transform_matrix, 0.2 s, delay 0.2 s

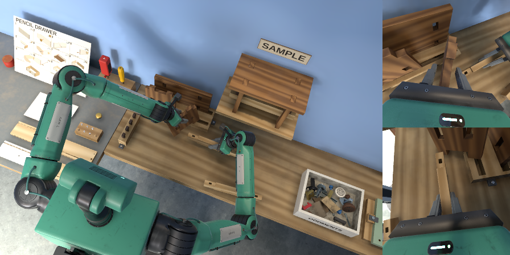R 612 -270 65, 5 62 -79, 100 -7 0, 22. L 657 -95 158, 49 -41 -77, -64 -77 1, 48. Base. Camera -134 -253 1541, 48 6 -88, 29 -95 9
right matrix: 0.050 0.998 0.046 0.612 0.784 -0.068 0.617 -0.270 0.619 0.005 -0.785 0.065; gripper: 0.022
left matrix: 0.594 -0.636 0.492 0.657 -0.485 -0.771 -0.411 -0.095 0.641 0.006 -0.767 0.158; gripper: 0.048
base: 0.000 0.000 0.000

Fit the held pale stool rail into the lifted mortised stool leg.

right matrix: 0.050 0.998 0.046 0.612 0.784 -0.067 0.618 -0.270 0.619 0.005 -0.785 0.066; gripper: 0.000
left matrix: 0.593 -0.636 0.493 0.660 -0.484 -0.772 -0.412 -0.097 0.643 0.006 -0.766 0.152
